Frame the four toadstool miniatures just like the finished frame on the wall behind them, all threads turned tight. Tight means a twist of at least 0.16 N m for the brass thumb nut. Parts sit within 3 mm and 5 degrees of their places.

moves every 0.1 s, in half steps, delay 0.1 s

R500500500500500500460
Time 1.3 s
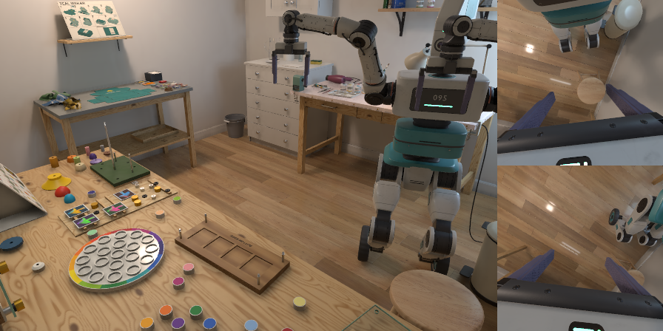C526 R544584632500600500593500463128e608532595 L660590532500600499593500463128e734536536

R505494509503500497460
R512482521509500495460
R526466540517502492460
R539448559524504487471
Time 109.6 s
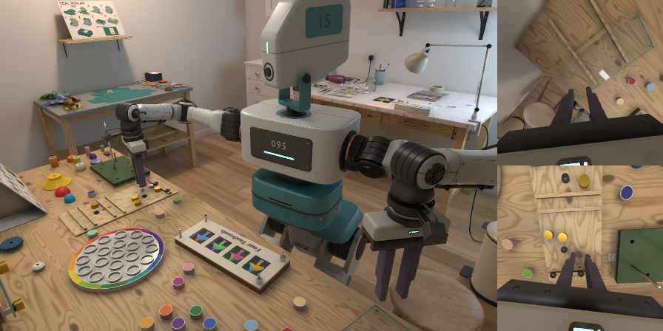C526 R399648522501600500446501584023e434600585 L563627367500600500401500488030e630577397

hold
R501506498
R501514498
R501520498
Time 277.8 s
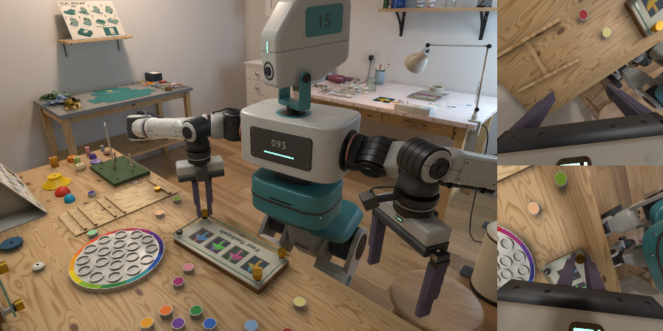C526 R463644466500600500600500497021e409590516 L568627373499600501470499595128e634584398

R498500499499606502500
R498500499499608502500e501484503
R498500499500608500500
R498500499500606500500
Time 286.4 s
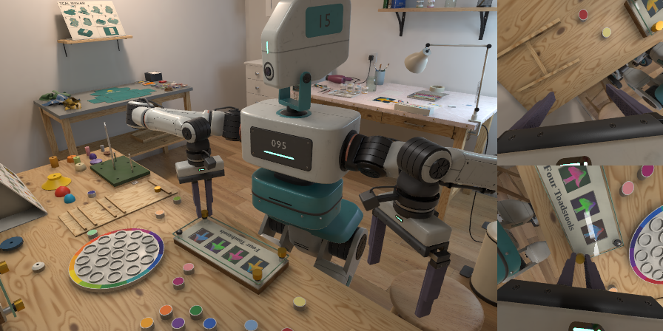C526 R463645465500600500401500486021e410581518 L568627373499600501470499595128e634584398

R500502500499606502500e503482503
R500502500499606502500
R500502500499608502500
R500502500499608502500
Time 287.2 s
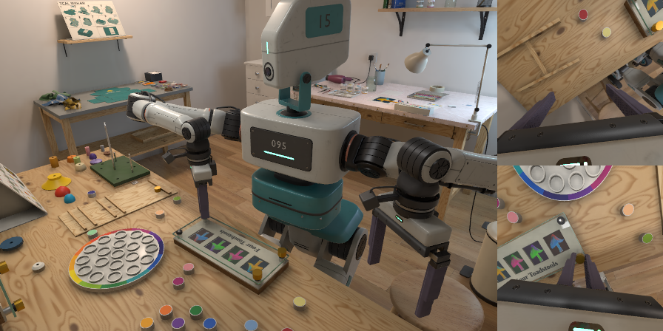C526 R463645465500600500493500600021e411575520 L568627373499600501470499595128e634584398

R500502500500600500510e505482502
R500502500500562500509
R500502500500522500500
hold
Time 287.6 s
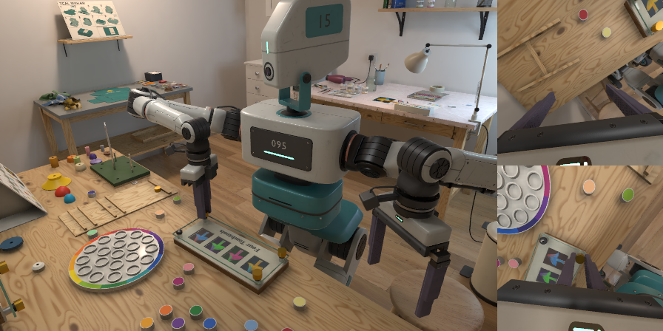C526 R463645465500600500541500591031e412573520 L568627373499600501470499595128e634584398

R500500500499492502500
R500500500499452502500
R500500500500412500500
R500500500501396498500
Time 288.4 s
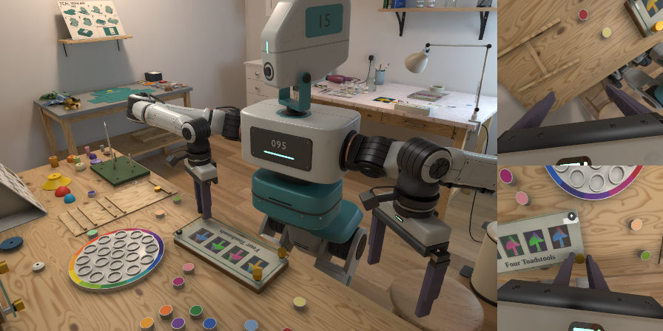C526 R463645465499600500424499566030e411577519 L568627373499600501470499595128e634584398

R498500499500394500500
R500500500500394500500
R502500501500392500500e499510497
R500500500501392498500
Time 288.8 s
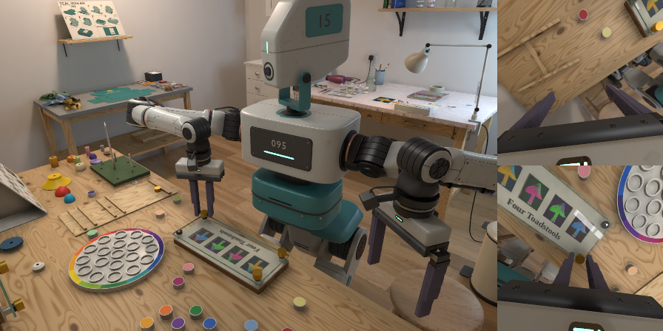C526 R463645465499600500401499489030e410580518 L568627373499600501470499595128e634584398

R500500500501394498500
R500500500500394500500e499510497
R500502500500392500500
R500500500500392500500
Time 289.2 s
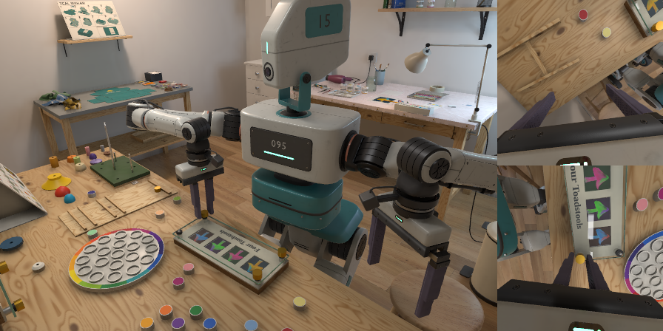C526 R463645465500600500440500420030e410583518 L568627373499600501470499595128e634584398

R500500500500394500500e499508497
R500500500500394500500
R500500500500392500500
R500500500502392501500
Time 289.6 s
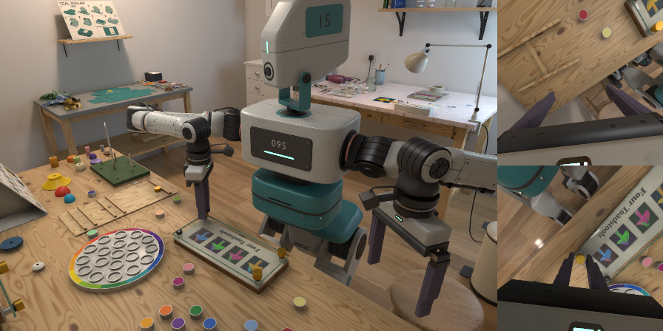C526 R463645466500600500518500402030e409586517 L568627373499600501470499595128e634584398

R500500500502394501500e498510495
R500500500500394500500
R500500500500394500500
R500502500502394501500e500506496
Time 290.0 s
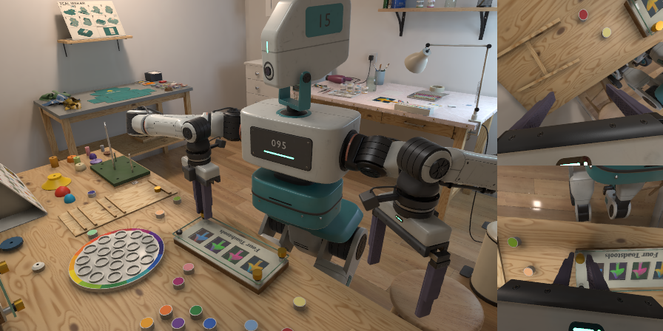C526 R463645466500600500584500446030e409589516 L568627373499600501470499595128e634584398

R500500500502392501500
R500500500501392498500
R500500500501394498500
R498500499500394500500e498510499
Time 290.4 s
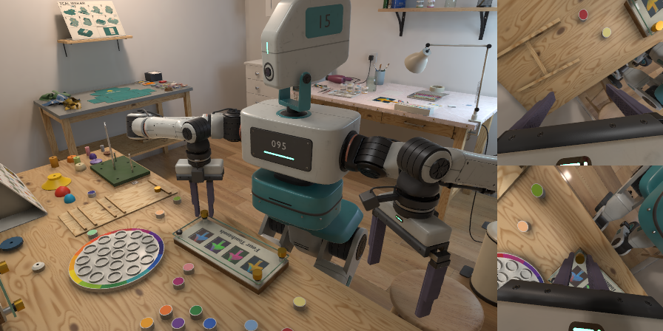C526 R463645465500600500597500525030e409591516 L567627373499600501470499595128e634584398

R500500500500400500500
R500500500500438500500
hold
R500500500
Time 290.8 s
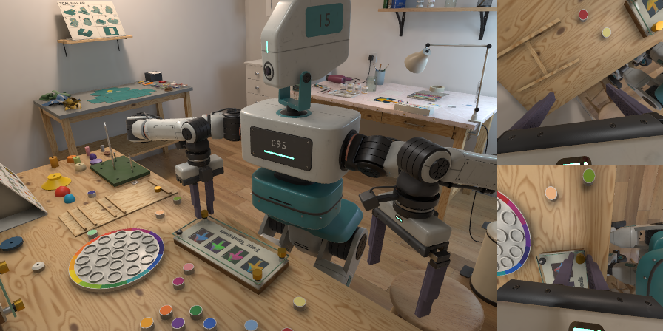C526 R463645465500600500581500559030e409592515 L568627373499600501470499595128e634584398

R500500500500500500482
hold
hold
hold
hold
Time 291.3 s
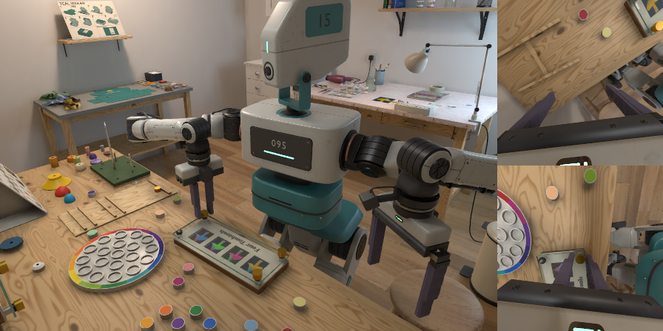C526 R463645465500600500581500559021e409592515 L568627373499600501470499595128e634584398

hold
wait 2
R500500500499546502500
R500500500499592502500e502484501
R500500500500606500500
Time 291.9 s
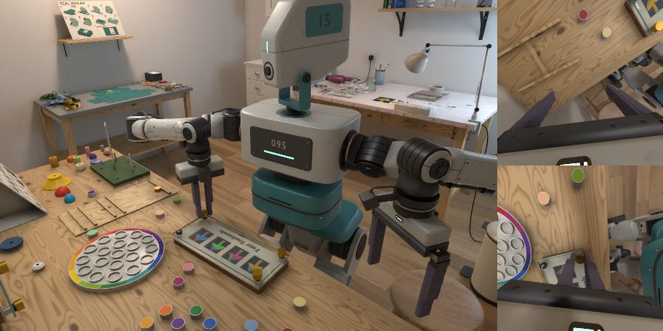C526 R463645465500600500598500518021e409591515 L568627373499600501470499595128e634584398

R500500500500606500500
R500500500500606500500
R500500500500606500500e500486504
R500500500499608502500
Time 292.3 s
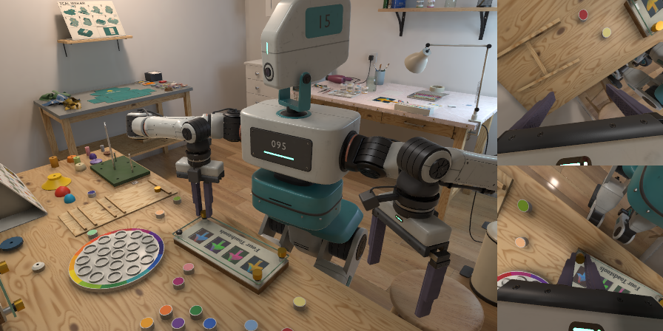C526 R463645465500600501586500449021e409589516 L567627373499600501470499595128e634584398

R500500500499608502500
R500500500500606500500
R500500500500606500500e500488504
R500500500500608500500
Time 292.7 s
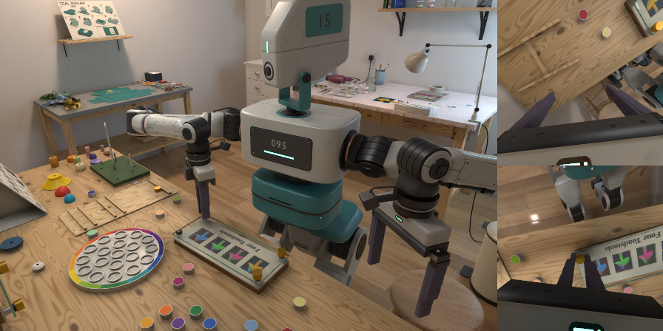C526 R463645465500600500511500401021e409586517 L568627373499600501470499595128e634584398

R500500500499608502500
R500500500499608502500e500486504
R500500500500606500500
R500500500500606500500
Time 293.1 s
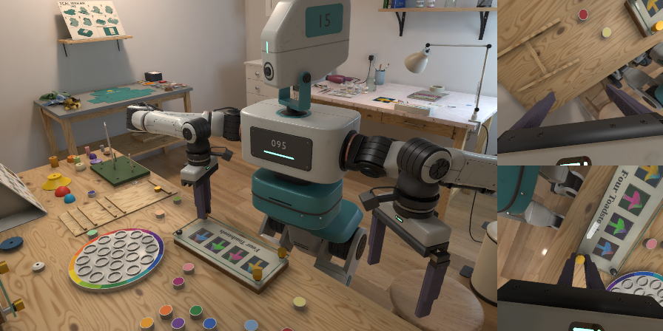C526 R463645465500600501435500424021e410584517 L568627373499600501470499595128e634584398

R500500500500608500500e502484505
R500500500499608502500
R500500500499606502500
R500502500497606501500
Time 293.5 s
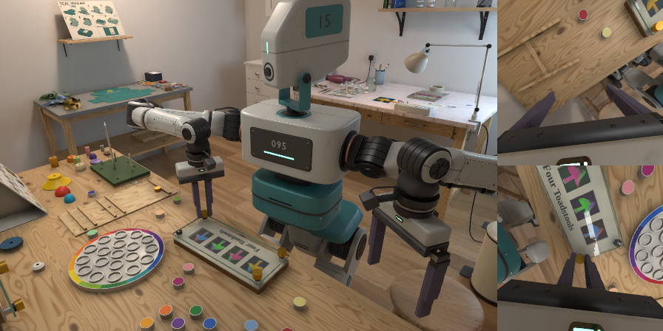C526 R463645465500600501400500496021e410581518 L568627373499600501470499595128e634584398

R500502500497608501500e501486507
R499502502500608500500
R499502502500606500500
R500502500500606500500e504484502
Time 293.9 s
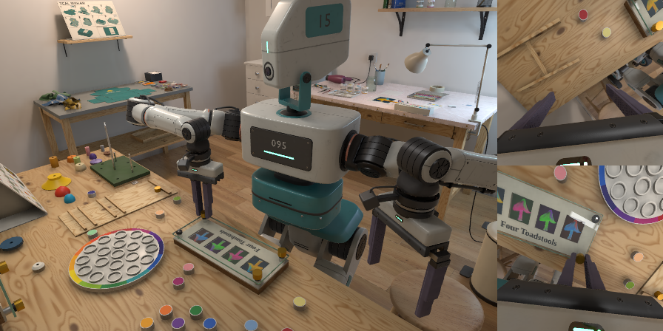C526 R463645465500600500429500571021e410578519 L568627373499600501470499595128e634584398

R500502500500608500500
R500502500500608500500
R500502500500606500500
R500502500500606500500e505484502
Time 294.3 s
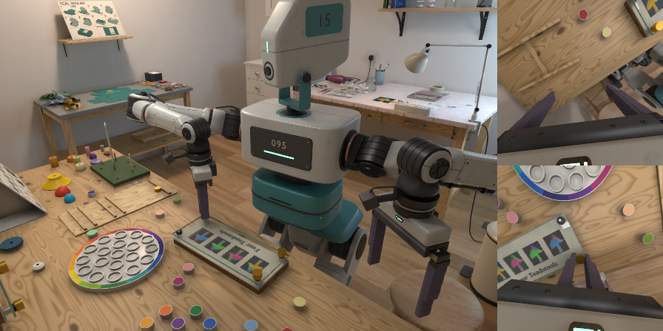C526 R463645465500600500493500600021e411575520 L568627373499600501470499595128e634584398

R500502500500600500510
R500502500500562500509
R500502500500522500500
hold
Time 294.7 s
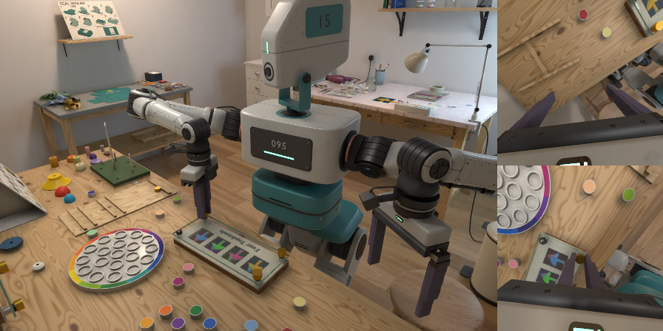C526 R463645465500600500541500591030e412573520 L568627373499600501470499595128e634584398

R500500500500492500500
R500498500500452500500
R500498500500412500500
R500500500500396500500
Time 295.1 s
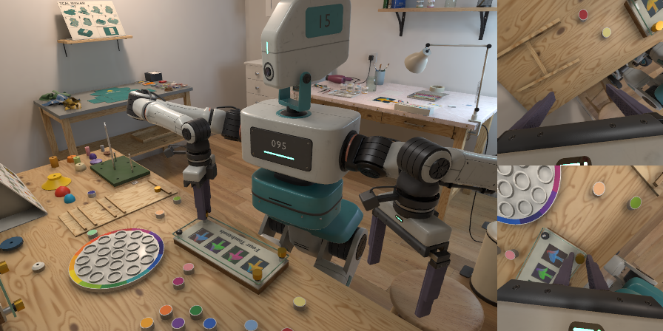C526 R463645465500600500507500600030e411575520 L568627373499600501470499595128e634584398

R500502500500394500500e497512497
R500500500500394500500
R500500500500394500500
R500500500500392500500e498510499
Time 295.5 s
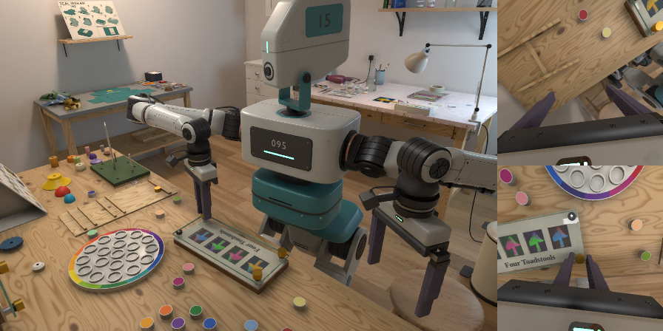C526 R463645465500600500432500573030e411578519 L568627373499600501470499595128e634584398

R500500500500392500500
R500500500500394500500
R500500500500394500500
R500500500500392500500e499508497
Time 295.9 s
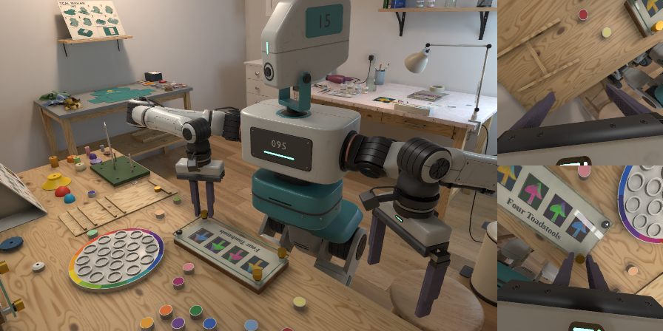C526 R463645466500600500401500490030e410581518 L568627373499600501470499595128e634584398

R500500500502392501500
R500500500500394500500
R500500500501394498500
R500500500500392500500e498510499
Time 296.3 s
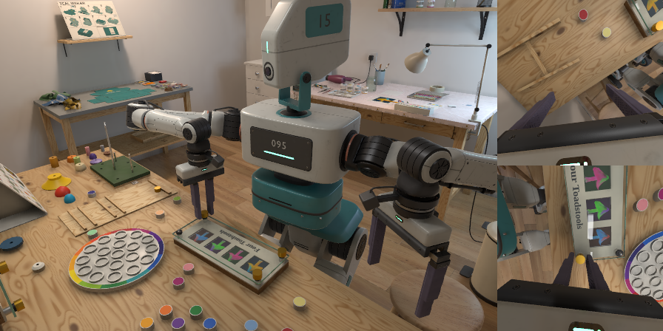C526 R463645466500600500440500420030e410584518 L568627373499600501470499595128e634584398

R500500500500392500500
R500500500502394501500
R500502500502394501500e501506494
R500500500500392500500
